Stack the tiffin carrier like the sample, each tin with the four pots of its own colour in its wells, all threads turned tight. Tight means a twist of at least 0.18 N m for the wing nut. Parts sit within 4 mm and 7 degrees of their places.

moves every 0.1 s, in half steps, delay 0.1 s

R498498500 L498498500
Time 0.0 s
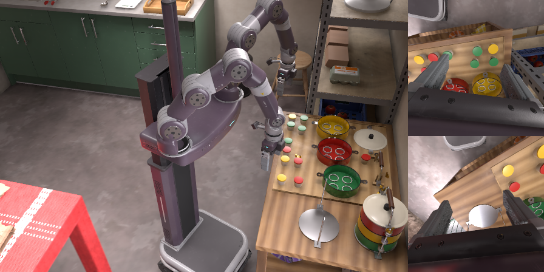C542 R553793527499600500557501582094e518676524 L587791649500600500557499582094e557674627

B500500502
B500500507
B500500515
B501500522
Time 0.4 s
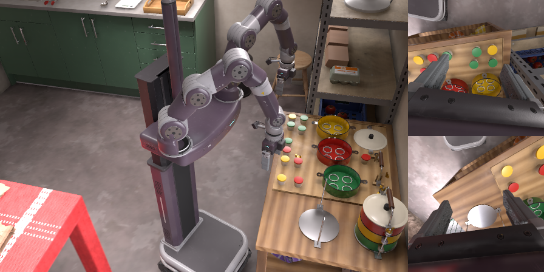C542 R554793528499600500556501583094e519676524 L585791651500600500556500583094e557674628

L496498500 B501500529
B501500536
B501500543
B502500549
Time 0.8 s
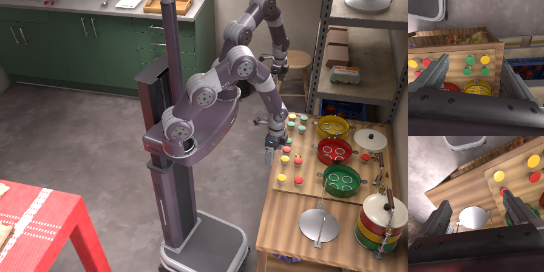C542 R558793537499600500546501589094e524676529 L575791663500600500546500589094e549674637

B502500556
B501500560
B501499565
B502499569
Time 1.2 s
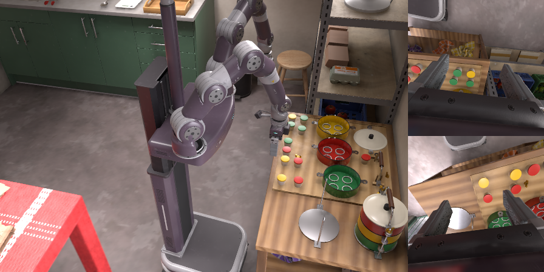C542 R562793552499600500530501595094e530676538 L557791679500600500529500596094e535674649

B503500574
B502500577
B502500579
B502500582
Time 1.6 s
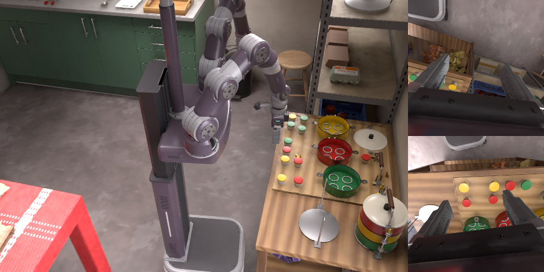C542 R564793569499600499510501599094e534676547 L533791692500600500510500600094e521674657

B503500583
B502500585
B502500584
B502500583
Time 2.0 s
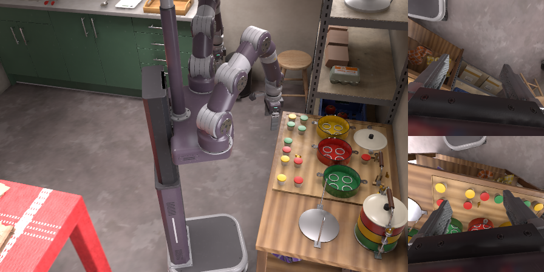C542 R560793594499600499482501598094e538676566 L496791703500600500481500598094e491674666

B503499582
B503499581
B502500578
B502500573
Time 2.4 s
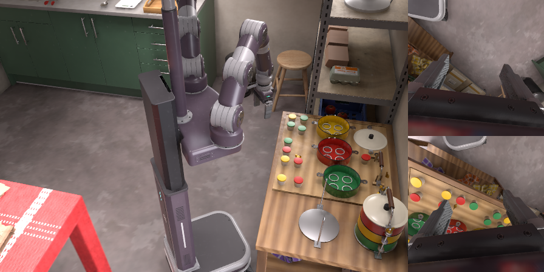C542 R553793610500600499461501592094e537676577 L467791703500600500460500592094e473674667

B502500570
B502500566
B502500562
B501500556
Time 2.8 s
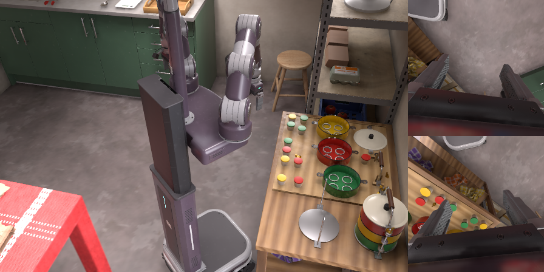C542 R542793625500600499443501582094e534676589 L439791698500600500442500582094e452674664

B501500549
B501500544
B501500537
B501500530
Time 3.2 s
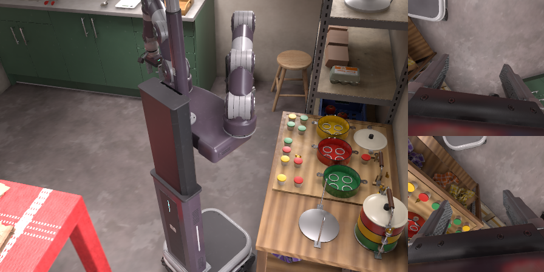C542 R533793634500600499431501572094e529676599 L419791690500600500430500572094e435674657

B501500523
B501500515
B500500508
B500498507
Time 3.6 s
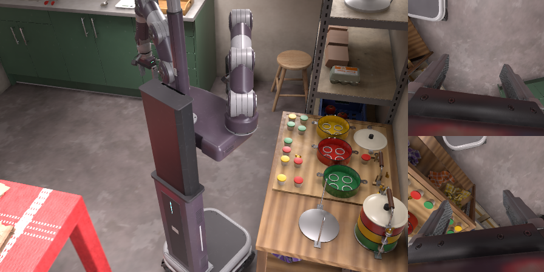C542 R529793637500600499427501568094e528676602 L413791687500600500427500568094e431674655

B500495514
B501491528
B502487543
B503484556
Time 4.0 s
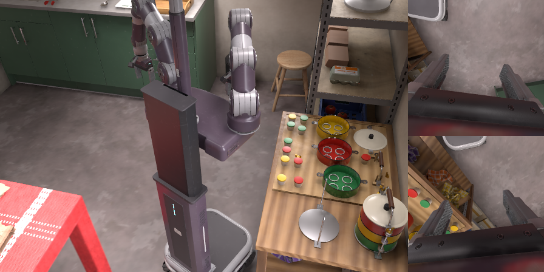C542 R527793639500600499423501564094e528676603 L408791681500600500423500563094e429674652

B503481564
B503479570
B503479571
B504479569
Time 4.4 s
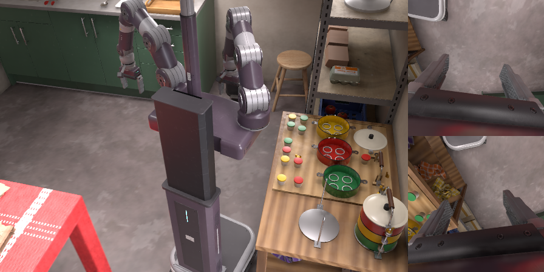C542 R518793642500600499411501545094e526676608 L392790657500600500410500544094e418674631

B503481564
B503484555
R502500498 B502488542
B501491529
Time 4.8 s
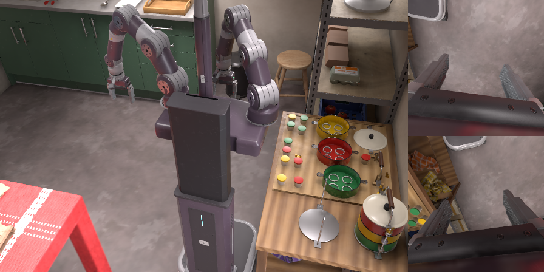C542 R511793643500600499404501529094e525676611 L384790637500600500404500529094e414674616

B500496514
hold
hold
hold
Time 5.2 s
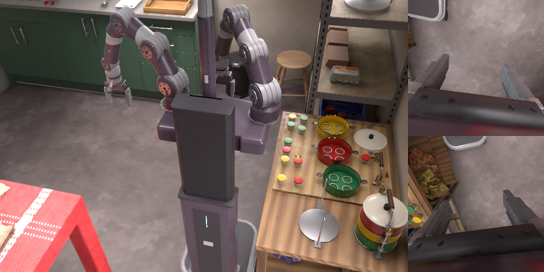C542 R509793643501600499404501527094e524676611 L383791634500600500404500526094e413674614

hold
hold
hold
hold
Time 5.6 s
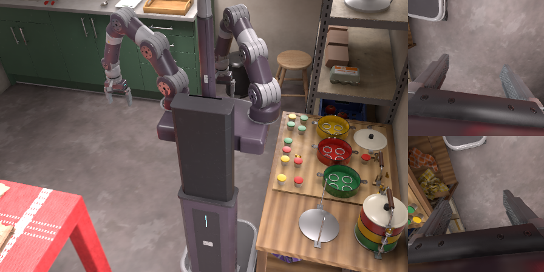C542 R510793643500600499404501527094e524676611 L383790634500600500404500527094e414674614

hold
R525514484500494500466
R554530468500486500500
R580542454500480500500
R596550445502476500500
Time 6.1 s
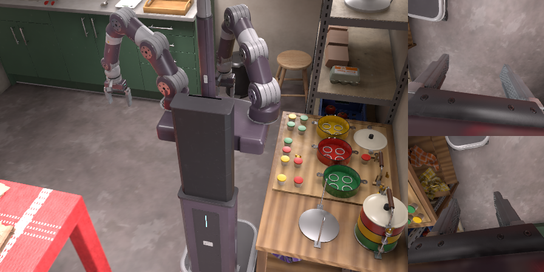C542 R515796640500600499403501522060e526676612 L383791634500600500404500527094e414674614

R603556439502474500500
R601556439500472500500
R601556439500472500500e567544541
R603558439500472500500e583554540
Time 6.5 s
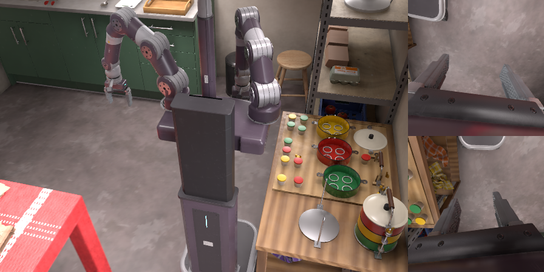C542 R538810626500600500400500501060e541684621 L383791634500600500404500527094e413674614

R607556442500474498500e602560532
R605556439500474498500e613566522
R603556437502474498500
R603558437502472496500
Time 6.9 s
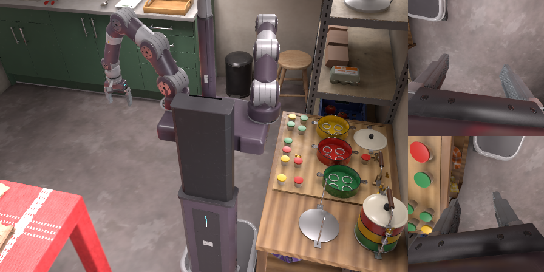C542 R557821615499600499401499483060e560694625 L383791634500600500404500527094e414674614

R603556439500472496500
R596552443500476496500
R580544452500480496500
R559532464500486498500
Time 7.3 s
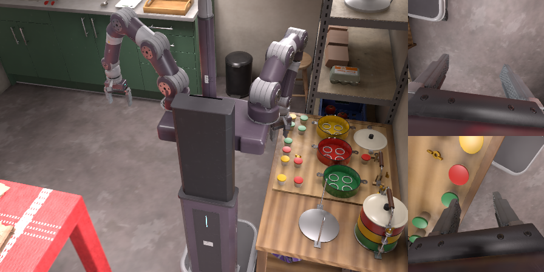C542 R578833602499600500407499464060e590708618 L383791634500600500404500527094e414674614

R532516480498492498500
hold
R502500500500500498500
hold
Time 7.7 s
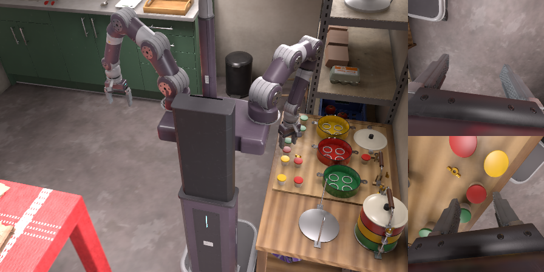C542 R585837597499600500410499457060e599713611 L383790634500600500404500526094e414674614

hold
hold
hold
R500498498
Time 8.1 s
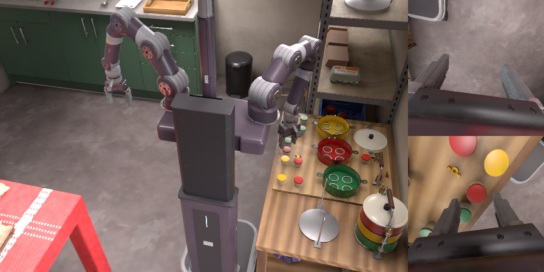C542 R585837597500600500409500458060e599713611 L383790634500600500404500527094e414674614

R502498498
R502498498
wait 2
R498522498
R498544496
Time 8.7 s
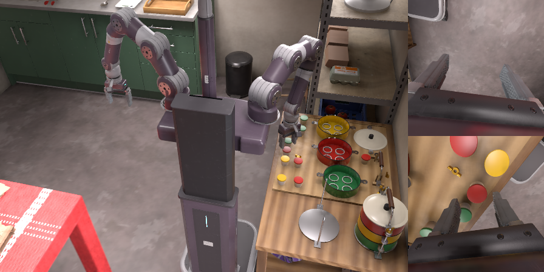C542 R586838597500600500409500458060e600715611 L383790634500600500404500527094e414674614

R498548496
R498540496
R498524498
hold
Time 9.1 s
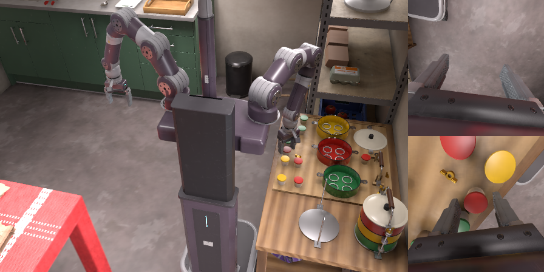C542 R585847596500600500409500458060e600724612 L383790634500600500404500527094e414674614

hold
hold
R502498498500500500478
R502500498
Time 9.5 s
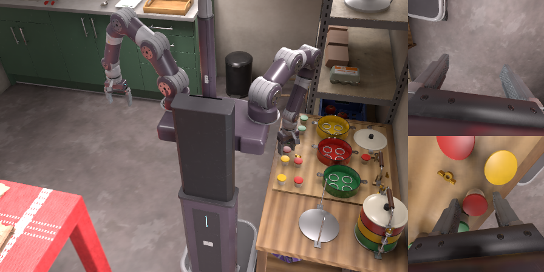C542 R585848596500600500409500457060e600724612 L383791634500600500404500527094e414674614

hold
hold
R500494498
R500470498
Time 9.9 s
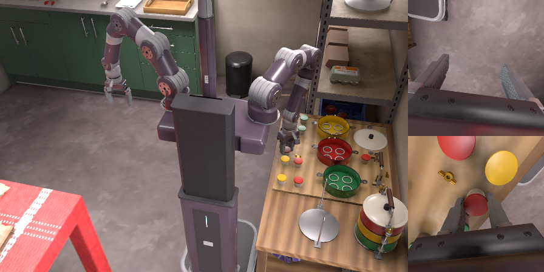C542 R585847596500600500409500458041e600724612 L383791634500600500404500527094e414674614

R508444499
R540436501500498500500
R574440503
R600458503500496500500
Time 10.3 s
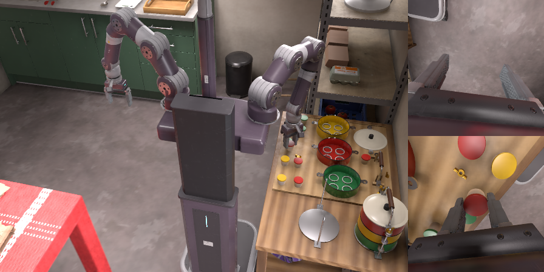C542 R593835597500600500410500457041e604709606 L383791634500600500404500527094e414674614

R618472507500494500500
R622480507498494500500
R622482507
R616482508500496498500
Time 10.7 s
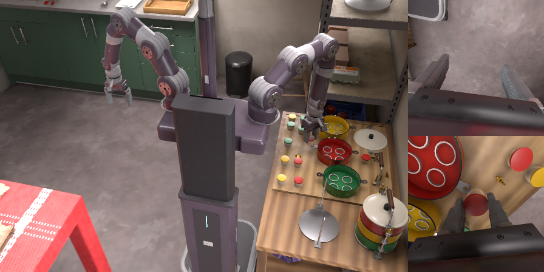C542 R618830598499600500412499453041e612703595 L383790634500600500404500527094e414674614

R610484508
R580500504500496500500
R550516500
R524516500
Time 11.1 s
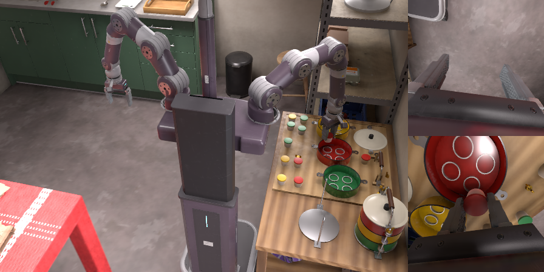C542 R636830599499600500413499451041e617707590 L383790634500600500404500527094e414674614

hold
R498498500500500498500
hold
R498498498
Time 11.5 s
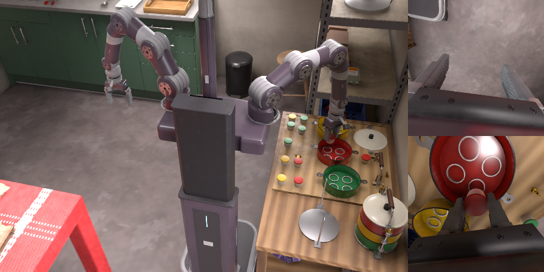C542 R637831600500600500413500451041e617708590 L383790634500600500404500527094e414674614

hold
hold
R500524500
R498546500
R498554500
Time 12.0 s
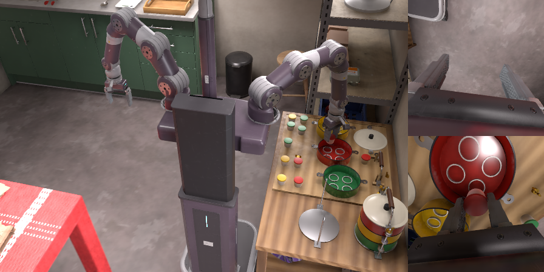C542 R637835599499600500413499451041e618712591 L383790634500600500404500527094e414674614

R500550500
R498544500
R498532500
R498518498
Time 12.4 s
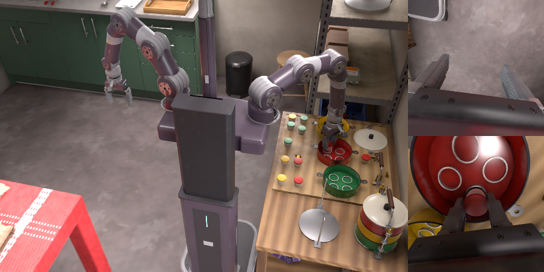C542 R637845600499600500413499451041e619722592 L383790634500600500404499527094e414674614

R500504498
hold
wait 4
R498498500
hold
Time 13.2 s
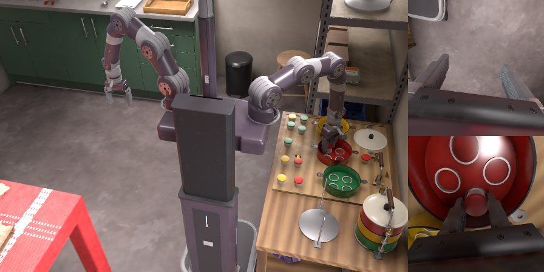C542 R637847600500600500413500451041e619722592 L383790634500600500404499527094e414674614

R498498498
hold
hold
R500498500500500500508
hold
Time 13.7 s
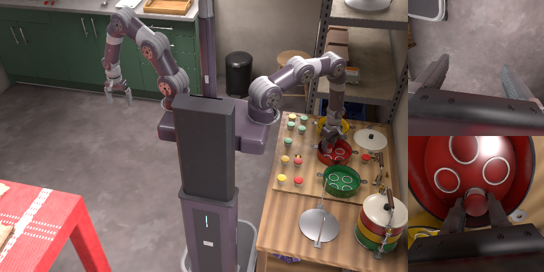C542 R636847600500600500413500451049e619722592 L383790634500600500404499527094e414674614

hold
hold
R498482498
R498450498
R489430513
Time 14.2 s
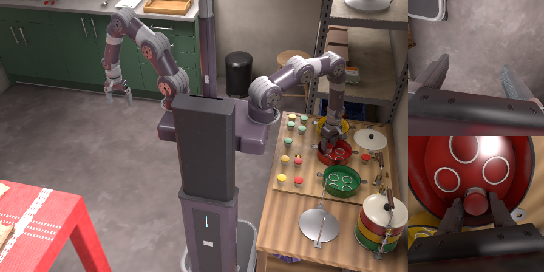C542 R636845600500600500413500451049e619721592 L383790634500600500404499527094e414674614

R469428542500498500500
R447450570500496500511
R431488593500494502500
R424516601
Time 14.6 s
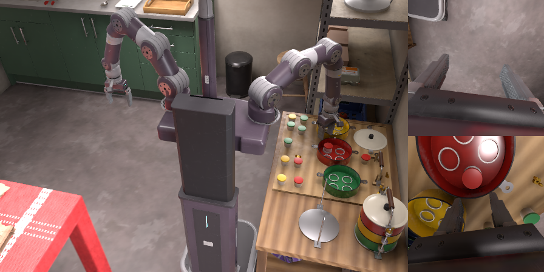C542 R628832611500600500414500449060e610708602 L383790634499600500404499526094e414674614

R426522601502496500500
R433520589502496500500
R447514568502496502500
R465508544
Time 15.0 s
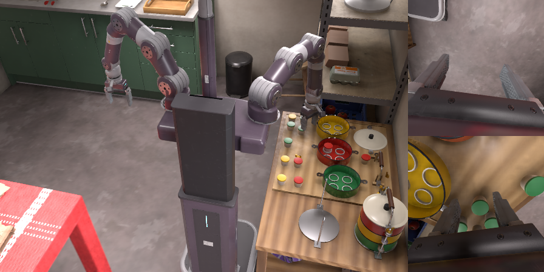C542 R616836629500600499415500447060e601712614 L383790634499600500404499527094e414674614

R485504519
hold
hold
hold
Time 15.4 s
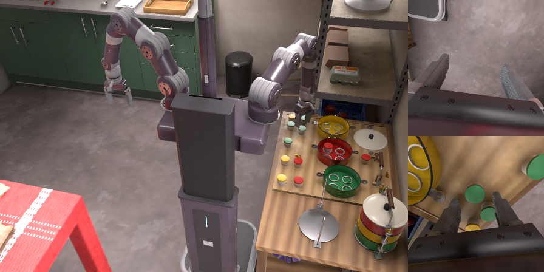C542 R611837635500600500416500446060e597714618 L383791634500600500404500527094e414674614

hold
R502520498
R502542498
R502550498
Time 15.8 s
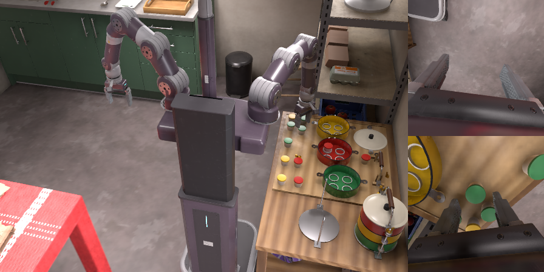C542 R611839635499600500416499446060e597715618 L383791634500600500404500526094e414674614

R504542498
R502524498
hold
hold
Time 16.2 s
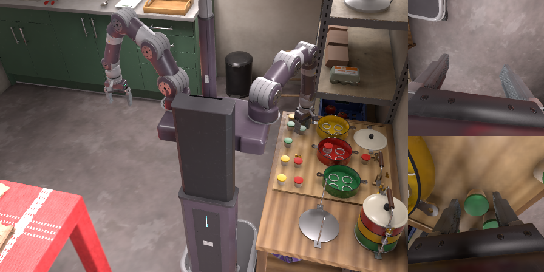C542 R612848635499600500416499446060e598724619 L383790634500600500404500527094e414674614

R500498498
R500498498500500500478
hold
hold
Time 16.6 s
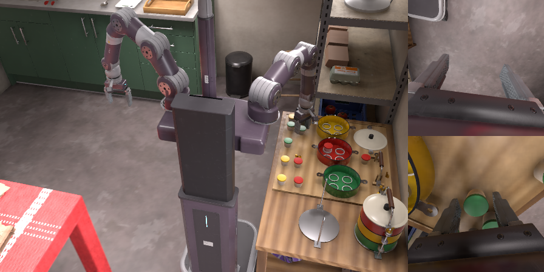C542 R611848635500600500416500446046e598724619 L383790634500600500404500526094e414674614

hold
R500494498
R500466498
R503438490
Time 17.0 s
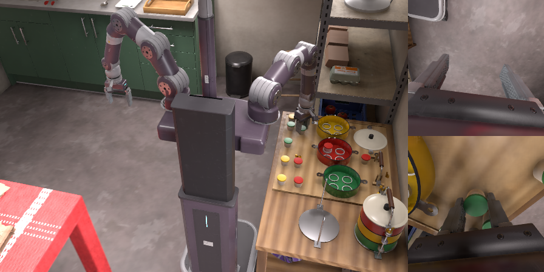C542 R611847635499600500416499446041e598724619 L383790634500600500404500527094e414674614

R514434451
R525444410500502500500
R533460384
R537476372498502500500
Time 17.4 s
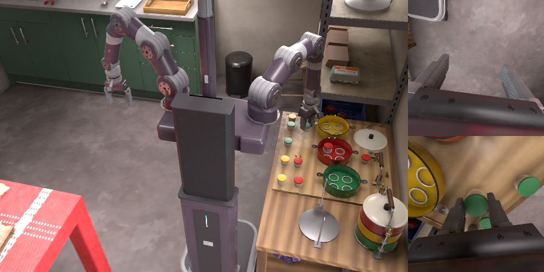C542 R616833619500600501415500447041e604708608 L383791634500600500404500527094e414674614

R538482370498502500500
R536482370498504500500
R534482370
R536482368e532484388 Le498500500
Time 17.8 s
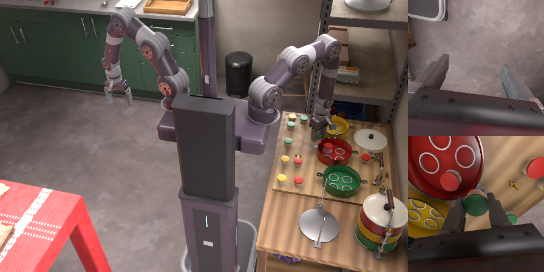C542 R622829592500600500414500448041e614703588 L383790634500600500404500527094e414674614

R538482370500502502500e521484383
R537482372500504502500e510486384 Le498500500
R539484373500504500500e508490386
R537492380e507498398
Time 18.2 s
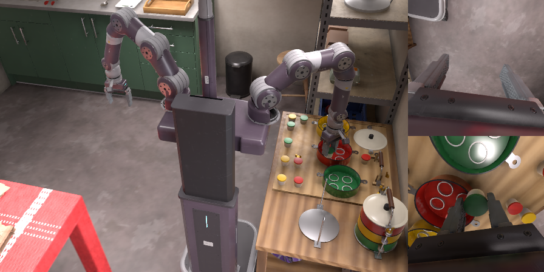C542 R629826565500600500413500450041e618700564 L383790634500600500404500526094e413674614

R524518416500502500500e509522430 Le498500500
R511538455
R503530482
R502512496
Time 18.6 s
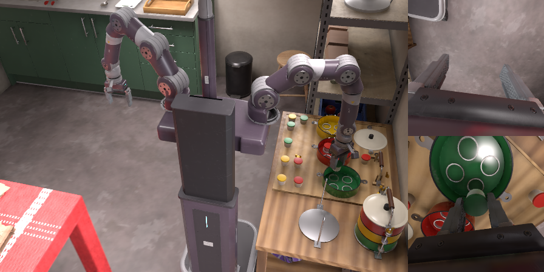C542 R633831553499600501413500451041e620705554 L383790634500600500404500526094e413674614

hold
hold
R498522502
R498546504
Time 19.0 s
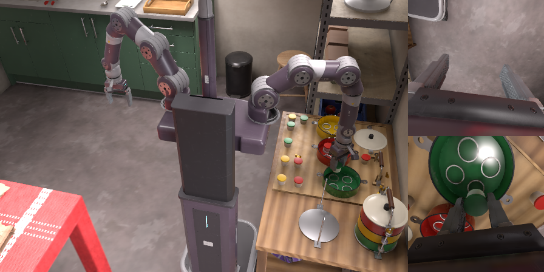C542 R633833553500600500413500451041e621707554 L383790634500600500404500527094e413674614

R500554504
R500548504
R500542502
R498532500
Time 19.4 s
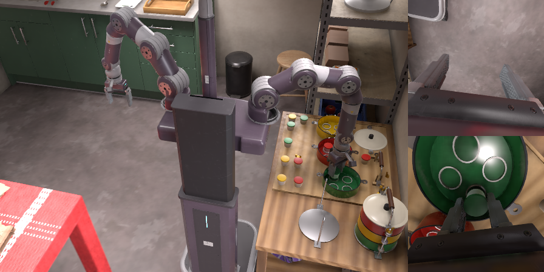C542 R633843554499600500413499451041e622716554 L383790634500600500404499527094e413674614

R498516500
hold
hold
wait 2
R500498500500500500510
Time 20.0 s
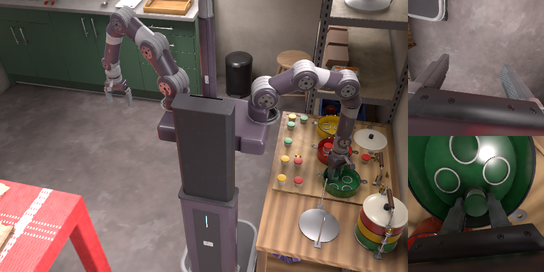C542 R632847554500600500413500451041e623720554 L383790634500600500404499527094e413674614

R500498500500500500508
hold
R500500500
R500482500
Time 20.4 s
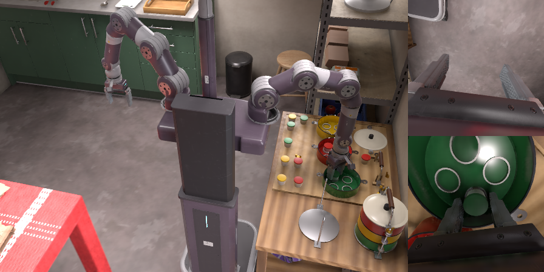C542 R633847554500600500413500451049e623720554 L383790634500600500404499527094e413674614

R500450500
R484430497500510500500e494430498 Le502500500
R459428491500530500500e495426492 Le502500500
R437448487500548500511
